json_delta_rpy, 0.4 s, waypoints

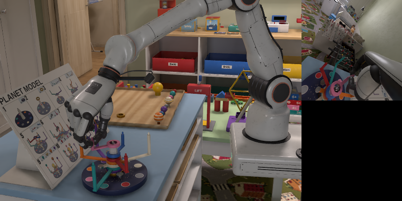R 596 397 123, 15 1 -99, 40 91 7, 0, tips 25 53 154, 27 78 156, 9 64 89, -15 61 79, -31 59 72. Base. Camera 268 1311 590, 16 -93 -33, -99 -16 -2

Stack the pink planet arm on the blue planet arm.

{"arm": {"position": {"x": -0.1, "y": -0.4, "z": -26.8}, "rotation": {"roll": -0.1, "pitch": -0.1, "yaw": 0.1}, "thumb": {"thumb_x": 2.1, "thumb_y": 10.0, "thumb_z": -4.1}, "index": {"index_x": 1.5, "index_y": -9.0, "index_z": -5.2}, "middle": {"middle_x": 0.0, "middle_y": -0.5, "middle_z": 0.3}, "ring": {"ring_x": -0.3, "ring_y": 0.4, "ring_z": -0.2}, "little": {"little_x": 0.9, "little_y": -0.1, "little_z": 0.3}}}
